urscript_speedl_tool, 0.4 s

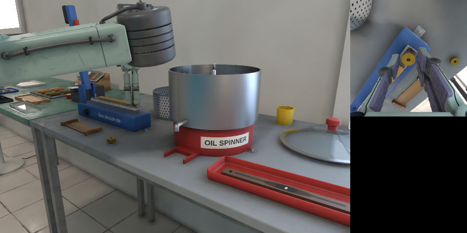R -135 184 842, 0 100 0, -6 0 -100, 31. Base. Camera 1048, 0 29 96, 100 2 0

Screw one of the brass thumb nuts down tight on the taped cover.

speedl(in_tool([0.000, -0.001, 0.000, 0.00, 0.01, -2.14]), a=5)
rq_move(188)
set_base([0.000, 0.000, 0.000])
